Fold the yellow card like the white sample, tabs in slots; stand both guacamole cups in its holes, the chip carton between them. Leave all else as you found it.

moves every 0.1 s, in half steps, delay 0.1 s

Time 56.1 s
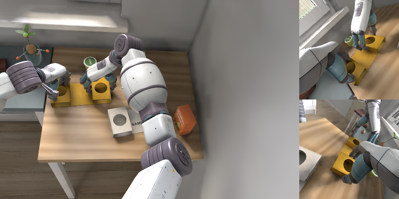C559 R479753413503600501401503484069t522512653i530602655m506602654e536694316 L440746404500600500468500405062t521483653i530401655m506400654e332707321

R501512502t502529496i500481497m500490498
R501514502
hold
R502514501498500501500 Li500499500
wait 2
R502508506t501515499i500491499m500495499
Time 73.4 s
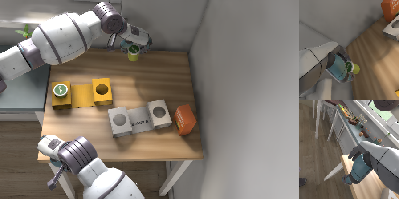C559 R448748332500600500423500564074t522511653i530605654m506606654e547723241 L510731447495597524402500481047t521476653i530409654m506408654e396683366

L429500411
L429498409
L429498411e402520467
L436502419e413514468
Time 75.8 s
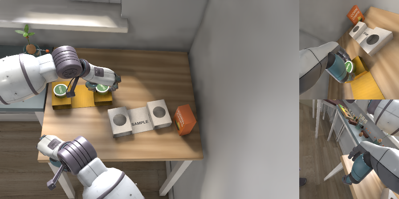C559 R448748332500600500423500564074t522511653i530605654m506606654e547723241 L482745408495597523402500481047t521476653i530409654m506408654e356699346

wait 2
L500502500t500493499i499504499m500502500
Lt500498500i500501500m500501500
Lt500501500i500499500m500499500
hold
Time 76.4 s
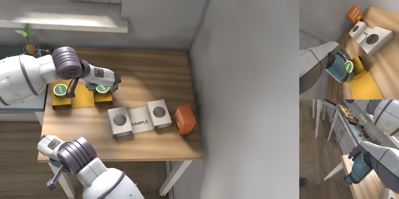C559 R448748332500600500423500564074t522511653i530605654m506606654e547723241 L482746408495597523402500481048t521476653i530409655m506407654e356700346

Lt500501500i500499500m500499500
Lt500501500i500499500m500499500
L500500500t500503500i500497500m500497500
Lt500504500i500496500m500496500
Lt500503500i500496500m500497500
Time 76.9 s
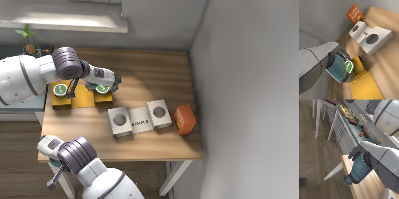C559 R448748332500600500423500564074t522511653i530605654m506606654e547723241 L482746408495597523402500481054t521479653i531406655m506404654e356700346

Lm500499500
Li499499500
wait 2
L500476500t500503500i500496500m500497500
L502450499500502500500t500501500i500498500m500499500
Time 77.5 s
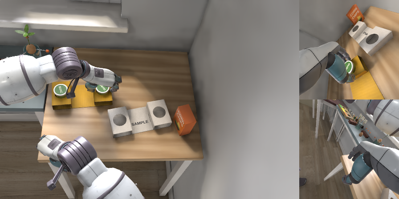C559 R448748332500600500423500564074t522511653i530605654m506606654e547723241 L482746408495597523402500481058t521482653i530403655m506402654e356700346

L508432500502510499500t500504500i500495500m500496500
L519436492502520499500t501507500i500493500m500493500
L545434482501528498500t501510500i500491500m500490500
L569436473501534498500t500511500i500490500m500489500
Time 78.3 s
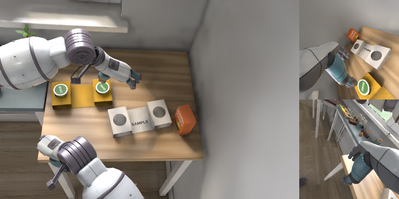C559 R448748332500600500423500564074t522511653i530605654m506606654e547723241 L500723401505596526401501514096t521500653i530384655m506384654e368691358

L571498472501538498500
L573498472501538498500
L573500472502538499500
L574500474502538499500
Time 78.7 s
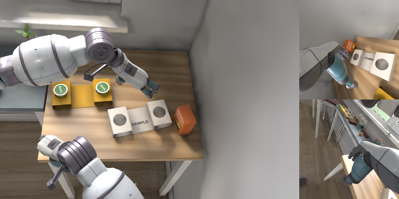C559 R448748332500600500423500564074t522511653i530605654m506606654e547723241 L516722395513596525408502540102t521504653i530381655m506381654e381689362

L574500474501536498500
L574500474501536498500
L573500472503538497500
L575500471503538497500
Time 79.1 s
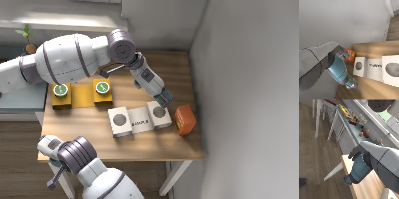C559 R448748332500600500423500564074t522511653i530605654m506606654e547723241 L531722389520595522422502563102t521504653i530381655m506381654e397686364

L573500472504538499500
L574502474502538499500
L574502476502538499500
L575506473502538499500e598464492
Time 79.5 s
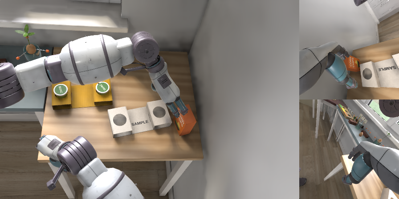C559 R448748332500600500423500564074t522511653i530605654m506606654e547723241 L547722384527595517442501582103t521504653i530381655m506381654e415682363

L575506471504536499500e593448497
L570504475504534499500e588438501
L543500485502522499500e556454500
Le521482500
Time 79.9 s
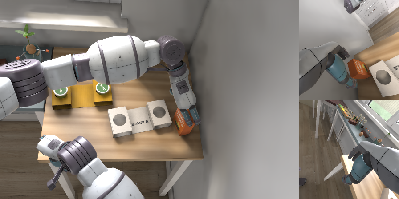C559 R448748332500600500423500564074t522511653i530605654m506606654e547723241 L562723378532594511466500594102t521504653i530381655m506381654e435672362

L498500501
hold
hold
hold
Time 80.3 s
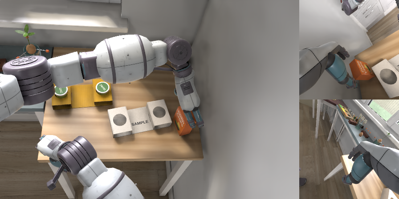C559 R448748332500600500423500564074t522511653i530605654m506606654e547723241 L564724377532594510469500595102t521504653i530381655m506381654e438670362

L502500501
L502502501
hold
L500500500
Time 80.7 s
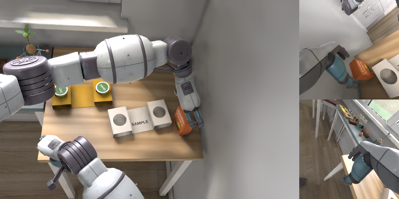C559 R448748332500600500423500564074t522511653i530605654m506606654e547723241 L564724377532594510469500595102t521504653i530381655m506381654e438670362

hold
hold
L497522497t500498500i500501499m500502500e494498502
L496542495500498500500t500496501i500501500e489498505
L495552497t500499500i500499500e492496507
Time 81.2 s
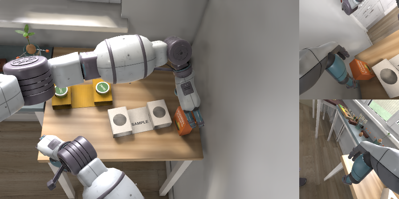C559 R448748332500600500423500564074t522511653i530605654m506606654e547723241 L564725377532594510469500595102t521503653i530382655m506381654e438670362

L498548501t500498500i500502500e497494505
L499542502t500495500i500505500m500502500e503488503
L500538500t500499500i500502500m500503500e504490501
L500524500t500497500i500503500m500506500e502494501
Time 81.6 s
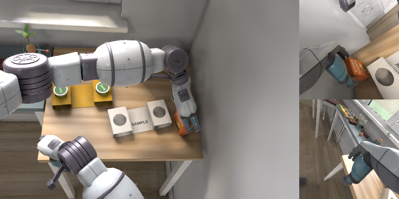C559 R448748332500600500423500564074t522511653i530605654m506606654e547723241 L564735377532594510468500595096t522500654i530384655m506383654e438669363

L499512498t500495500i500506500m500509500e500498500
Lt500491500i500509500m500510500
Lt500490500i500510500m500511500
Lt500490500i500510500m500505500
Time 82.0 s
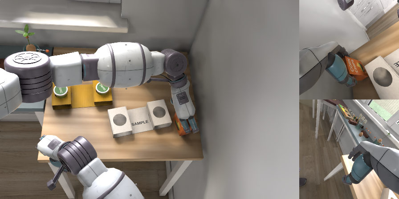C559 R448748332500600500423500564074t522511653i530605654m506606654e547723241 L564738377532594510468500595082t522494654i530391655m506393654e438668364

Lt500502500i500499500m501500500
Lt500498500i500500499m500501500
Lt500494500i500502500m500502500
L500496500i500504500
L500476500t500493500i500505501m500504500e493480512
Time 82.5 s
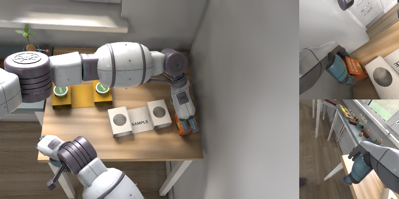C559 R448748332500600500423500564074t522511653i530605654m506606654e547723241 L564738377532594510468500595075t521491654i530395655m506395655e438668364

L498456501i500505500e489460524
L497442503e487456525
L494444502e487468519
L484442503500502500500t500493500e475476520
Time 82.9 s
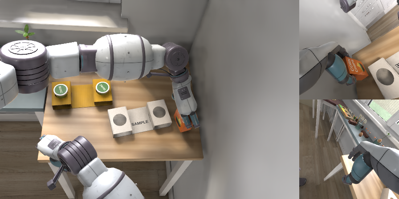C559 R448748332500600500423500564074t522511653i530605654m506606654e547723241 L563729377532594511468500595073t521490654i530397655m506397655e436662367

L467442510e460476527
L445450519500502500500e440480530
L425466522498502499500e427488528
Re494504495 L414482526498504499500e418498527
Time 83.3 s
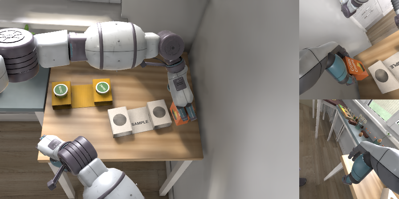C559 R448748332500600500423500564074t522511653i530605654m506606654e547723241 L553718379532594511469500595073t521490653i530397655m506397655e424657374

L410490527500504500500e417500523
L404502527498506501500e414504520
L400500528e409512511
L393498532498504501500e406514505
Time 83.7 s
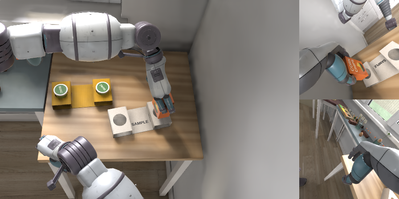C559 R448748332500600500423500564074t522511653i530605654m506606654e547724240 L536717384533594510472500596073t521490653i530397655m506397655e411657377

L388500531501504502500e405510503
L384502533501504502500e403502504
L384498533498504501500e404496502
L385500535498504501500e405494497
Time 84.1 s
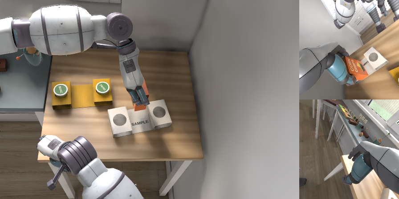C559 R448748332500600500423500564074t522511653i530605654m506606654e547724240 L513717391533594509474500597073t521490653i530397655m506397655e390659378

L387500534498504501500e410494494
L388502531501504502500e416494492
L392500530501504502500e419492489
L398500529501504502500e428490488
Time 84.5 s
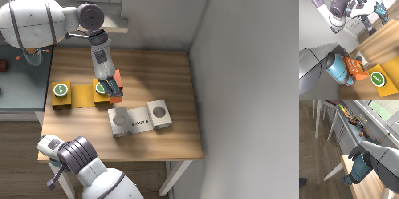C559 R448748332500600500423500564074t522511653i530605654m506606654e547724240 L490717397534594508477500597073t521490653i530397655m506397655e371658377

L404500527498504501500e433490487
L412504526498504501500e442492486
L420506524498504501500e448492486
L427512522501504502500t501493500
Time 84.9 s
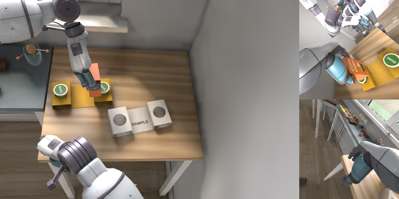C559 R448748332500600500423500564074t522511653i530605654m506606654e547724240 L471717403534594507480500598073t521490653i530397655m506397655e356656374

L436516517
L461512510
L485506505
hold
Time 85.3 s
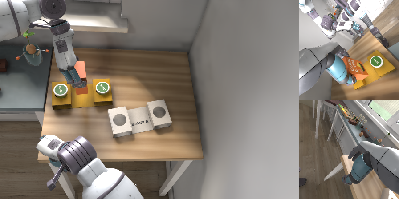C559 R448748332500600500423500564074t522511653i530605654m506606654e547724240 L460720406534594506481500598073t522490654i530397655m506397655e348656372

hold
L502510499
L501520498
L501534498
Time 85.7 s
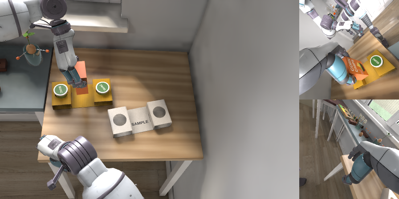C559 R448748332500600500423500564074t522511653i530605654m506606654e547724240 L461721406534594506481500598073t522490654i530397655m506397655e349656372

L500542500
R500500500 L500552500e508516498
L499556498
L500546500
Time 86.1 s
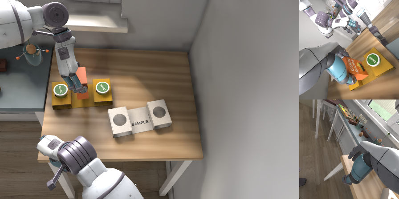C559 R448748332500600500423500564074t522511653i530605654m506606654e547724240 L461730406533594506481500598073t522490654i530397655m506397655e350659371

L500534500
L500522500
L499518498
L500508500
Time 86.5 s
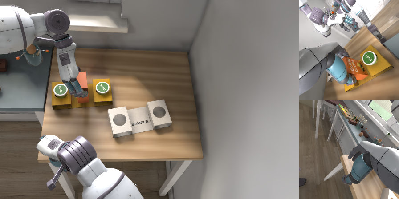C559 R448748332500600500423500564074t522511653i530605654m506606654e546724240 L461737406534594506481500598073t522490654i530397655m506397655e351663370

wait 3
Lt500497500i500502500m500501500
Lt500499500i500500501m500501500
Lt500501500i500499500m500499500
hold
Lt500501500i500499499m500499500
Lt500501500i500499500m500498500
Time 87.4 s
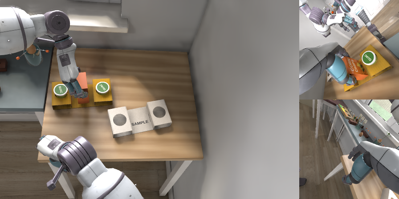C559 R448748332500600500423500564074t522511653i530605654m506606654e546724240 L461738406534594506481500598076t522492653i530395655m506395655e352663370

Lt500504500i500496500m500495500
Lt500504500m500496500
Lt500502500i500496500m500497500
Lm500498500
Lt500499500
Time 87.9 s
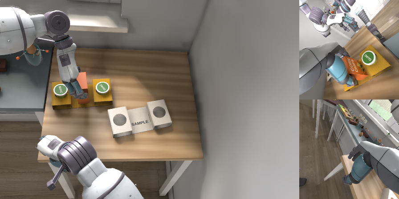C559 R448748332500600500423500564074t522511653i530605654m506606654e546724240 L461738406534594506481500598084t522495653i530390655m506391655e352663370

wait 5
L498500499
hold
hold
hold
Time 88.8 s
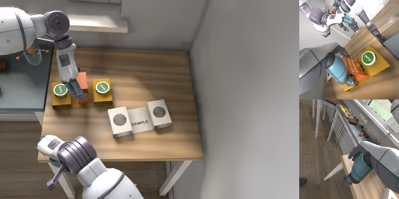C559 R448748332500600500423500564074t522511653i530605654m506606654e546724240 L460738405534594506481500598084t522495653i530390655m506390655e351663370

L501482502t499502500i500498500m500498500
L501462502t499505500i500494500m500494500
L501448502t500507500i500493500m500493500e492474507
L499452498e492474507
L498454492
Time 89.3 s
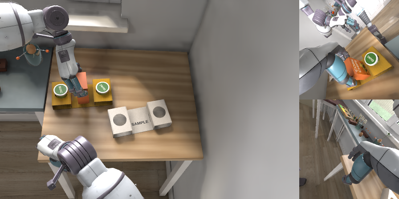C559 R448748332500600500423500564074t522511653i530605654m506606654e547724240 L460731406534594507481500598095t521499653i530384655m506385655e350660370

L497456484
L495458464
L493458443
L489460422e454484485
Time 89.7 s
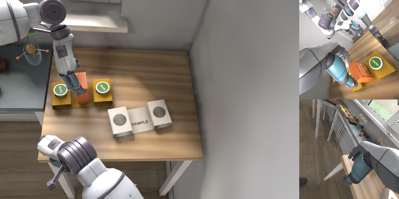C559 R448748332500600500423500564074t522511653i530605654m506606654e547724240 L460722402533594507481500598099t522502653i530383655m506383655e347657370

L489462414e454484485
L493474442e470490490
L497492476e491498497
L502500499
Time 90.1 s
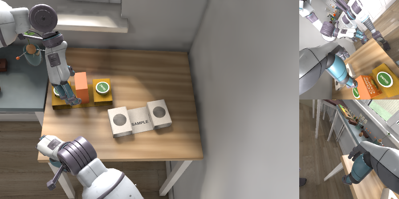C559 R448748332500600500423500564074t522511653i530605654m506606654e547724240 L458715387533594508481499598099t522502653i530382655m506383655e338654368

hold
hold
hold
hold
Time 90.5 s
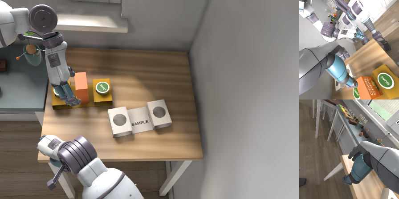C559 R448748332500600500423500564074t522511653i530605654m506606654e547724240 L458715387533594507481500598099t522502653i530383655m506383655e338654368

hold
hold
hold
hold
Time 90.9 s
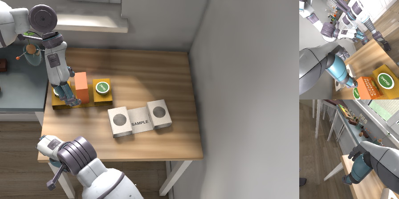C559 R448748332500600500423500564074t522511653i530605654m506606654e546724240 L458715387533594506481500598099t522502653i530383655m506383655e338654368

hold
hold
hold
hold
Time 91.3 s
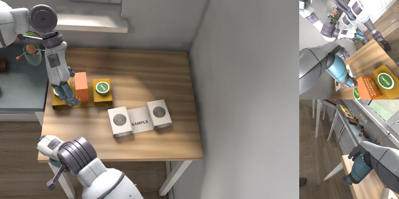C559 R448748332500600500423500564074t522511653i530605654m506606654e546724240 L458715387533594507481500598099t522502653i530383655m506383655e338654368

hold
hold
hold
hold
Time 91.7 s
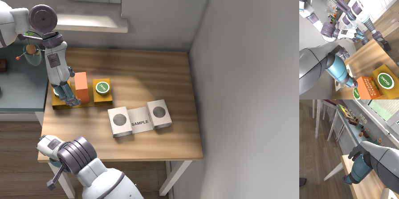C559 R448748332500600500423500564074t522511653i530605654m506606654e546724240 L458715387533594507481500598099t522502653i530383655m506383655e338654368

done
